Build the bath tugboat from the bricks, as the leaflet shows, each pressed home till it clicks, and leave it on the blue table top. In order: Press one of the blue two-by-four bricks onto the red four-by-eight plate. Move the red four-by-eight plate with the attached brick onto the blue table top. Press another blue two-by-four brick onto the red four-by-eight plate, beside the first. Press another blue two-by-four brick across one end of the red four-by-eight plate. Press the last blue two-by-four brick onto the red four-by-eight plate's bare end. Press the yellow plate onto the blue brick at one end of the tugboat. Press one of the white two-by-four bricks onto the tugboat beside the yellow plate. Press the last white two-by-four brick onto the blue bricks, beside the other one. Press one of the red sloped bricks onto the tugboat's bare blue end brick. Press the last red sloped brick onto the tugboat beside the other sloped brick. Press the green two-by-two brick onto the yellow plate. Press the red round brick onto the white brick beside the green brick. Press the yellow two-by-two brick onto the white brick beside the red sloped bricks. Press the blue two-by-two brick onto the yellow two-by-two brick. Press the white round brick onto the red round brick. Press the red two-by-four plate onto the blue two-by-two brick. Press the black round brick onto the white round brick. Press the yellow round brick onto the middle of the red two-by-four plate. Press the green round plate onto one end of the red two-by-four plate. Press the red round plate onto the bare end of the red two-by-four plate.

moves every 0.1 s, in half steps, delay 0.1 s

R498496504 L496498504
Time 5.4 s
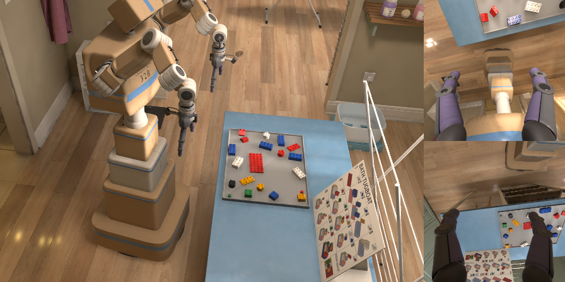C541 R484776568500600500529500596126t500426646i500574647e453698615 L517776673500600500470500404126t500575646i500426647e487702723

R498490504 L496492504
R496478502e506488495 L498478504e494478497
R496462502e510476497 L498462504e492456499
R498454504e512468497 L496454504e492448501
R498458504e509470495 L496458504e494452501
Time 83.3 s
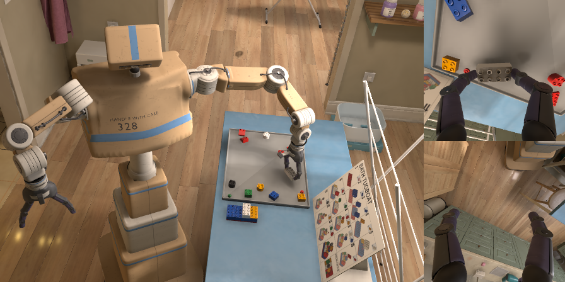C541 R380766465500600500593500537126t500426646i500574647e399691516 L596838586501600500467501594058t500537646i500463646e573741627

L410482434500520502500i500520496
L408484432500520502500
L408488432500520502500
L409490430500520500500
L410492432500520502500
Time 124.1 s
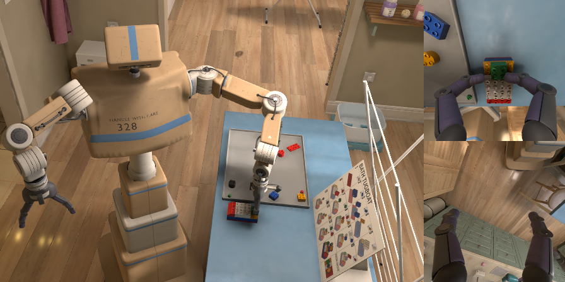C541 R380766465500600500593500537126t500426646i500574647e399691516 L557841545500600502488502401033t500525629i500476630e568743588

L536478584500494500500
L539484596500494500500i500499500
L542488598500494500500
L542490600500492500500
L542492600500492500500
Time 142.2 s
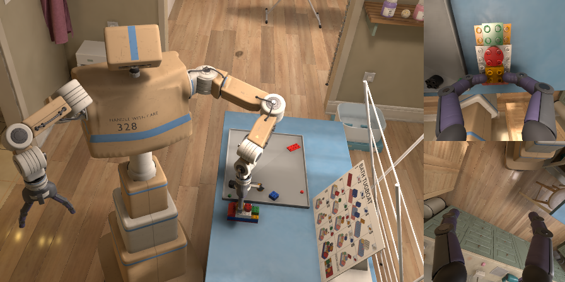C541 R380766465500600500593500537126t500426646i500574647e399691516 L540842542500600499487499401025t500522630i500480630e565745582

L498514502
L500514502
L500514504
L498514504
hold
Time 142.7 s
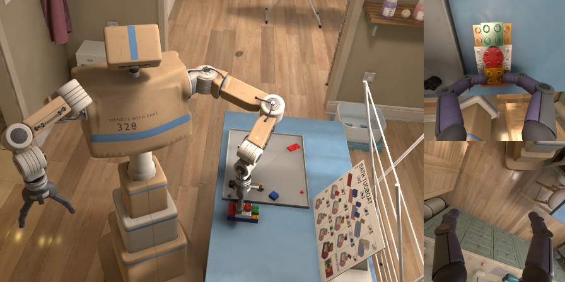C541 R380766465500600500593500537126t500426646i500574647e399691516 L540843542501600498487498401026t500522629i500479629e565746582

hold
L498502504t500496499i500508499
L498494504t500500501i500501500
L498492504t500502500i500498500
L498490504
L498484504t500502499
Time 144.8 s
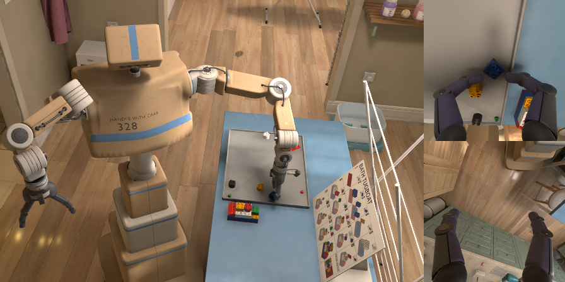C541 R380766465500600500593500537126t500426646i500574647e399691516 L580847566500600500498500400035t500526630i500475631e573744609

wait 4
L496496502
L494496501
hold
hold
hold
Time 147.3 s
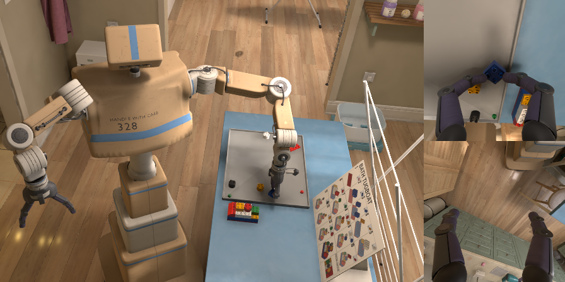C541 R380766465500600500593500537126t500426646i500574647e399691516 L577843564500600499504499400025t500522630i500480631e574743609

L422454457502464500500t500493496i500511495
L418462453502460500500
L414468450500458502500
L412472450500458502500e481494426
L414478454500460500500e477490422
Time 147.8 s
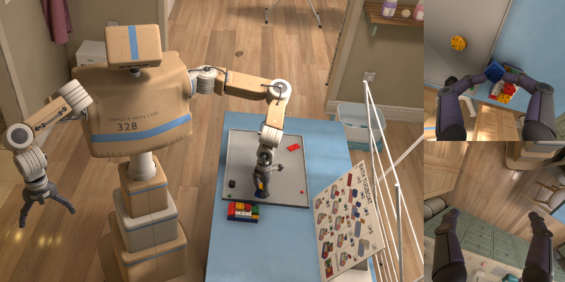C541 R380766465500600500593500537126t500426646i500574647e399690516 L556833552500600499538499408025t500522630i500480631e571741596

L422486457500464500500e473486425
L438498467500470502500e475494437
L459506479500480502500
L479512490500490500500
L492514497
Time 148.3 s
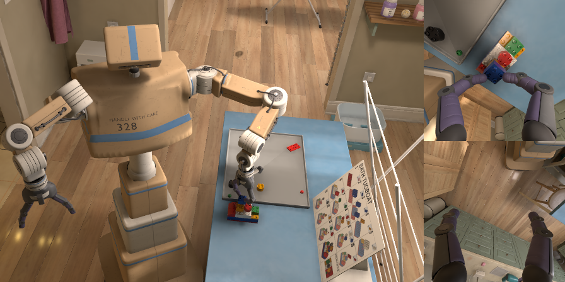C541 R380766465500600500593500537126t500426646i500574647e399691516 L540832543500600500561500420025t500522630i500480631e566740583

hold
L498500502
L498498502
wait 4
L500498504
hold
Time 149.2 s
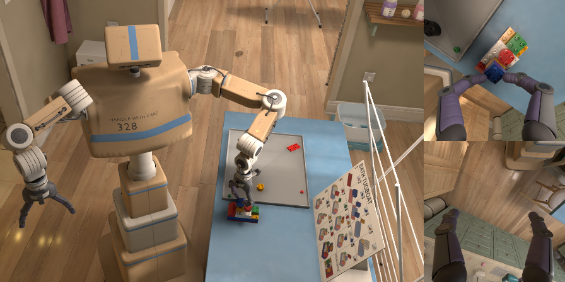C541 R380766465500600500593500537126t500426646i500574647e399691516 L540834542500600500561500421025t500522630i500480631e565741582

hold
hold
L498498498500498502500
L498500496500498504500
hold
L498500500500500502500
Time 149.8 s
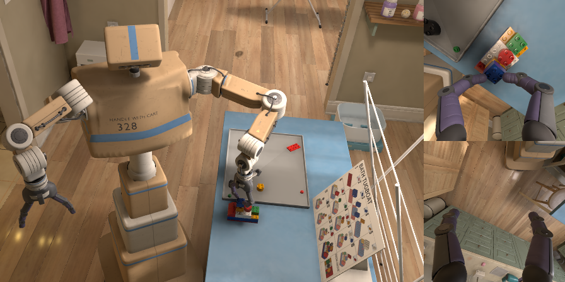C541 R380766465500600500593500537126t500426646i500574647e399691516 L540835542499600500562501421025t500522630i500480631e565741582

L498502502
L498504502
L498506502
L498508502
L498510502
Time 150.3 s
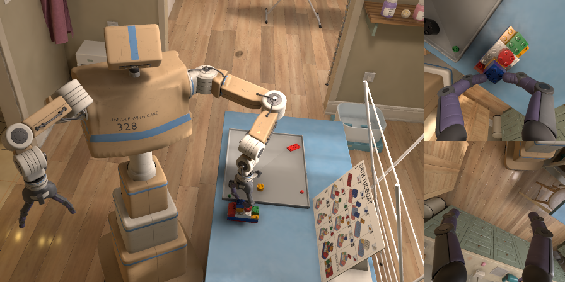C541 R380766465500600500593500537126t500426646i500574647e399691516 L540836542498600500562502421026t500522630i500479631e565742582

L498512502
L500514502
L498514502
L498514502
hold
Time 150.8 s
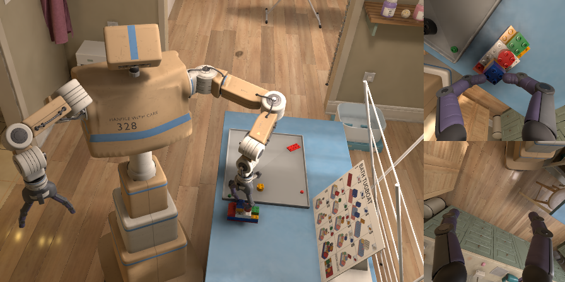C541 R380766465500600500593500537126t500426646i500574647e399691516 L540837542498600500562501421026t500522628i500479629e565743582

hold
L498502502t500495500i500510498
L498494502t500498500i500504500
L498492502t500501500i500499500
L498490502t500502499
L498484504i500498499
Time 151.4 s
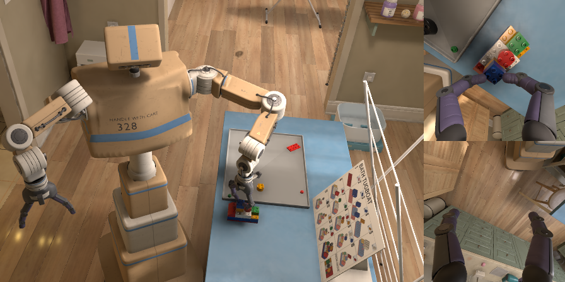C541 R380766465500600500593500537126t500426646i500574647e399691516 L540837542498600500562502421026t500522629i500479630e565742582

L499476510t500502500i500498500
L505474528500502500500t500502501i500498501
L516476552500504500500i500498501
L525480578500504500500t500502501i500498501
L531484595500506500500t500501501
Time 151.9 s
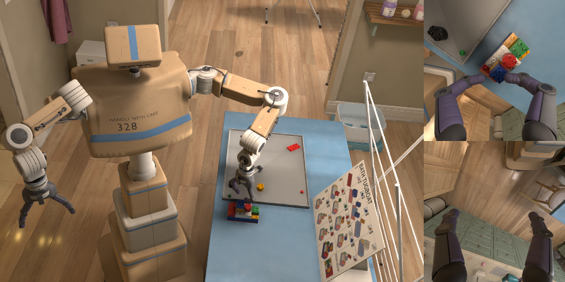C541 R380766465500600500593500537126t500426646i500574647e399691516 L542832549498600500560501420032t500525629i500476630e570739593

L534490605502506500500
L533492607502506500500
L535496609502506500500
L535498609500506500500
L535500607500506498500
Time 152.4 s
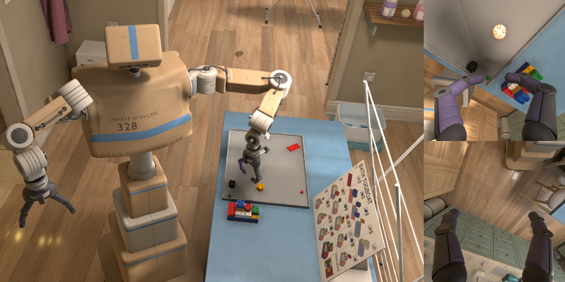C541 R380766465500600500593500537126t500426646i500574647e399691516 L552830577498600500556501417034t500526630i500475630e574739624

L533500609502508498500
L533502609502508500500
L533504607500506500500
L535506607500506500500
L535506609500506498500e442484589
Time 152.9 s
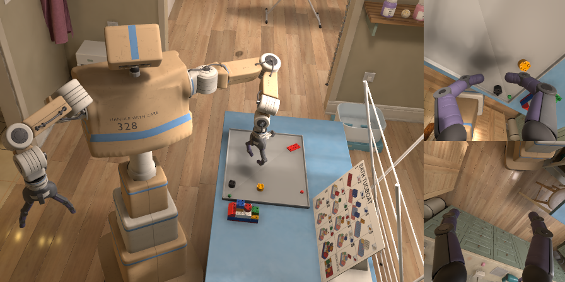C541 R380766465500600500593500537126t500426646i500574647e399691516 L562831605499600500551501414034t500526630i500475630e563739656

L535506609502506498500e442480575
L535508609502506498500
L535510607500508498500
L535512607500508498500
L535516607500506498500
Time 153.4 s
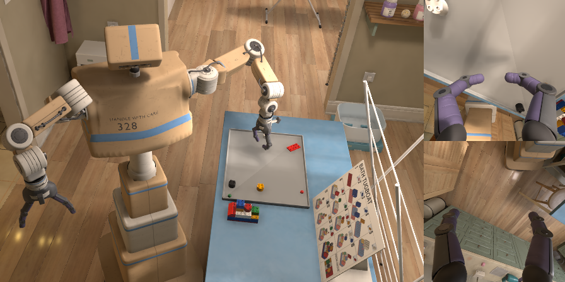C541 R380766465500600500593500537126t500426646i500574647e399691516 L572834634499600500545500411034t500526630i500475630e548734673

L535520607500506498500e471498524
L532524603500506498500e478508517
L529528597500506498500
L524532584502506498500
L519530560
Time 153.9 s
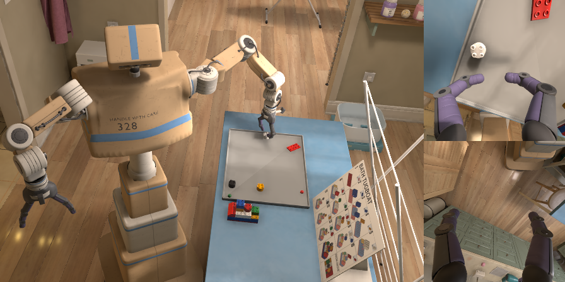C541 R380766465500600500593500537126t500426646i500574647e399691516 L580841658499600499541500409034t500526630i500475630e544735676

L510528533
L504520516500502498500
L501510506
hold
hold
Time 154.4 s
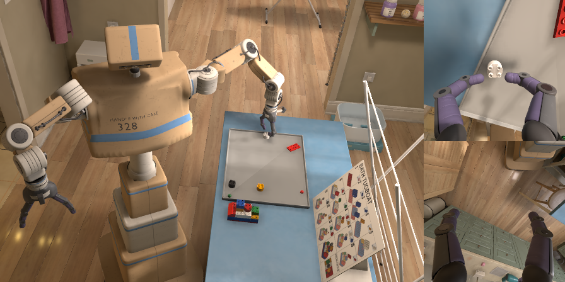C541 R380766465500600500593500537126t500426646i500574647e399691516 L584848667500600500539500408034t500526630i500475630e545738675

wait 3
L496498500
hold
hold
L498496500
hold
L498498500
L498508500
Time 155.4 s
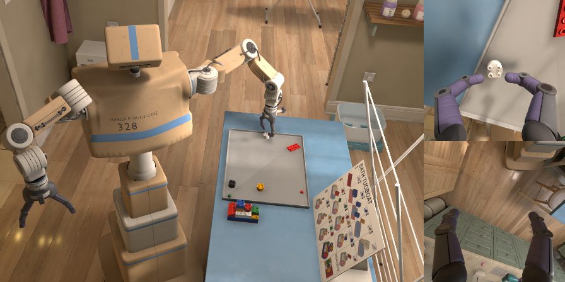C541 R380766465500600500593500537126t500426646i500574647e399691516 L583848667500600500539500408034t500526630i500475630e545738675

L500518500
L500518500
L498512500
L498506502
hold
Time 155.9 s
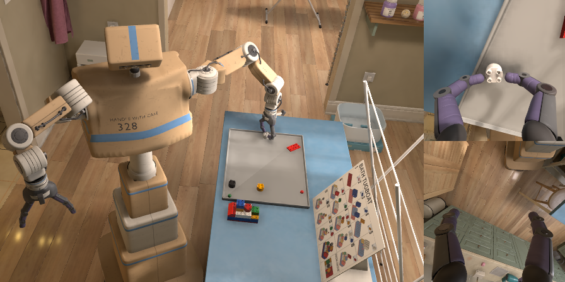C541 R380766465500600500593500537126t500426646i500574647e399691516 L584852667500600500539500408034t500526630i500475630e547741674

hold
L496496500t500494500i500505500
hold
hold
Lt500502500i500501500
Lt500500499i500504498
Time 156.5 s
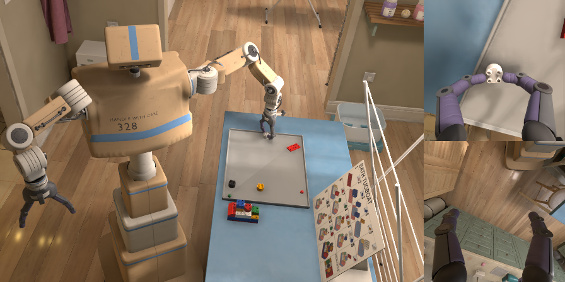C541 R380766465500600500593500537126t500426646i500574647e399691516 L584852667500600500539500408026t500522630i500479630e547741674

Lt500499499i500505498
L498496500t500497499i500505498
L498488500
L498476498i500505499e494490505
L492462485500502500500t500496498i500506498e491482509
Re502498502 L486452463500504500500t500495498i500507498e491476507
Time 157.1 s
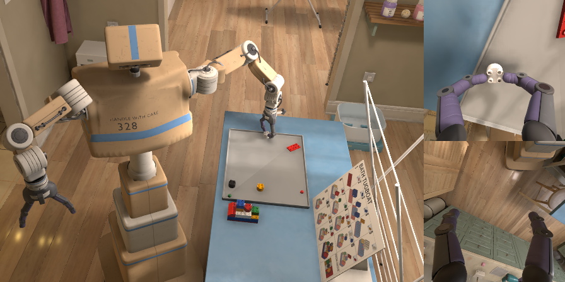C541 R380766465500600500593500537126t500426646i500574647e399691516 L583848666500600500538500408025t500522630i500480630e545738675

L481450438500508500500t500494498i500508497e496474500
L474454416500510500500t500494497i500509496e504482496
L471460403500512502500t500493497i500511495e515490488
L470466395500512502500
L469472393498512502500t500492496i500513494
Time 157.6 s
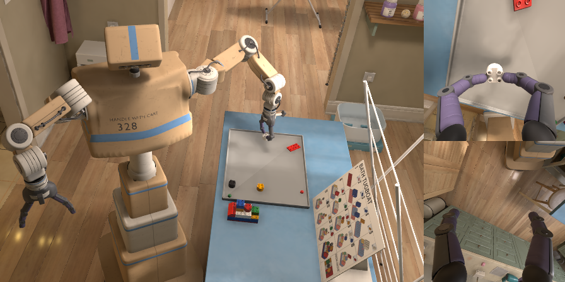C541 R380766465500600500593500537126t500426646i500574647e399691516 L577837643500600501530500405025t500521630i500480630e547734674

L468476395498512500500
L467478393500514500500
L468480395500514502500
L467480391498512502500
L467482393498512500500
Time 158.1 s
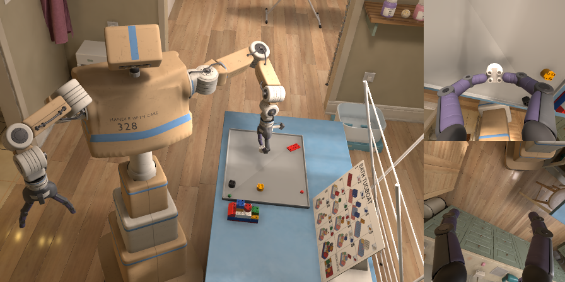C541 R380766465500600500593500537126t500426646i500574647e399691516 L569832615500600500518500402025t500522630i500480630e560735660

L468484395500514500500
L468486395500514500500
L467488393500512502500
L467488391500512502500
L469490393498512500500e527510382
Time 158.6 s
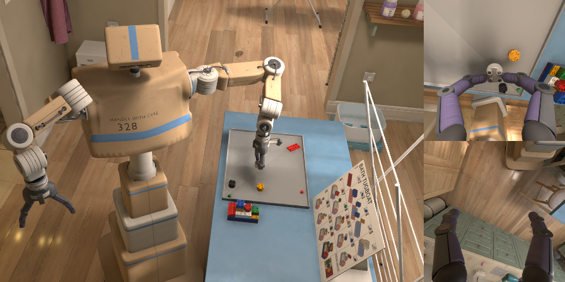C541 R380766465500600500593500537126t500426646i500574647e399691516 L561829586500600501507501400025t500522630i500480630e572740633

L467492391498514500500e516502379
L468492395500514500500e506492377
L465494393500514500500e495482374
L467496393498512498500e486474379
L470500401498512498500e477478390
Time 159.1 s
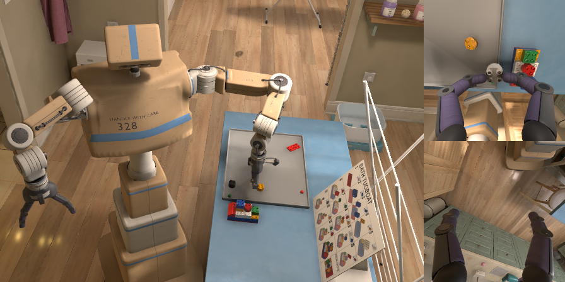C541 R380766465500600500593500537126t500426646i500574647e399690516 L553828557500600500494500400025t500522630i500480630e572737601

L474502416498510500500e476494410
L478504430498508500500
L485508455498506500500
L491510477
L495506493
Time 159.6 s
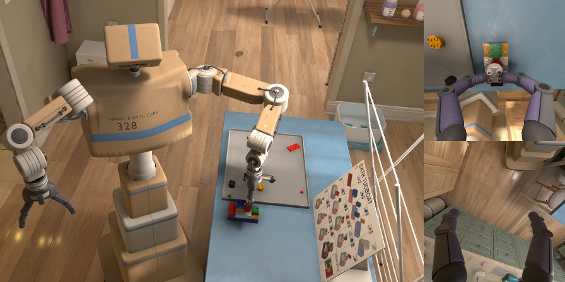C541 R380766465500600500593500537126t500426646i500574647e400690516 L548830541499600500488500401025t500522630i500480630e567737585

hold
hold
L498496502500500498500
hold
L498500502500502500500
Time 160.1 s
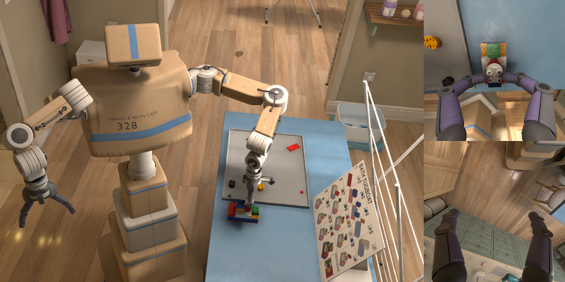C541 R380766465500600500593500537126t500426646i500574647e400690516 L548831541500600500488500401025t500522630i500480630e567738585

L498506504500502502500
L498512504500500502500
L498518502
L496518502
L494514503
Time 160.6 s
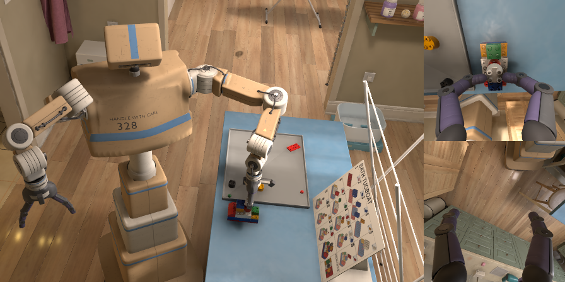C541 R380766465500600500593500537126t500426646i500574647e400690516 L548835541499600500487500401025t500522630i500480630e567740585

L494508503
L496506502
L498504502
L498506500
L498508502
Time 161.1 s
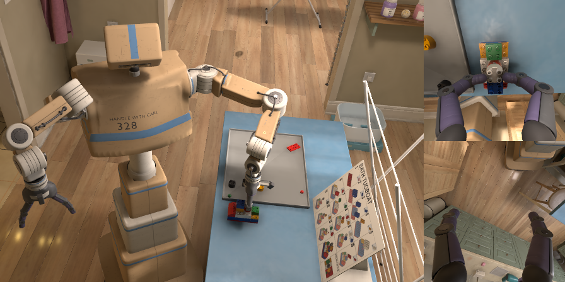C541 R380766465500600500593500537126t500426646i500574647e400690516 L548837541499600500487500401025t500521630i500480630e566741584

L498512502
L500514502
L500514502
L498514502
hold
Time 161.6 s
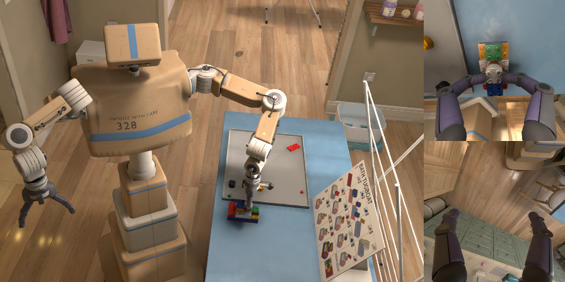C541 R380766465500600500593500537126t500426646i500574647e400690516 L548838541499600500487500401026t500521628i500478629e566742584

hold
L500502504t500494498i500511497
L500494504t500498500i500504500
L500492502t500501500i500499500
L498490502t500502499i500498499
L496484504i500498499
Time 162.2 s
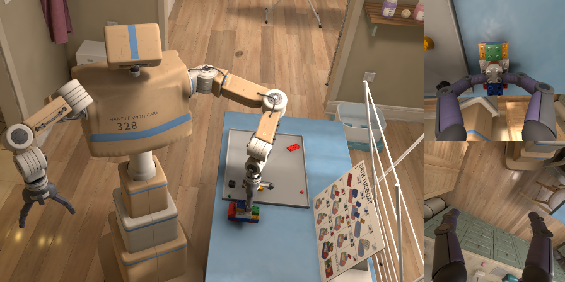C541 R380766465500600500593500537126t500426646i500574647e400690516 L548837541499600500487500401027t500522629i500478629e566741584

L499478508500498500500t500503500i500498500
L510474521500492500500t500503501i500498501
L525474541500484500500i500498502
L538478566500476500500t500501501
L548484581500470500500
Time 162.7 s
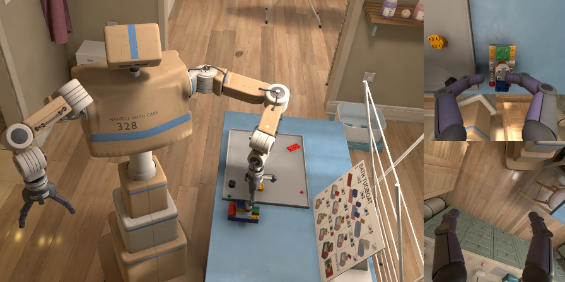C541 R380766465500600500593500537126t500426646i500574647e400690516 L553832549499600500498500400033t500526629i500476630e570739594

L555488590502466500500i500499500
L557492594502466500500
L555494594500466500500
L555496594500464500500
L555498594502464500500
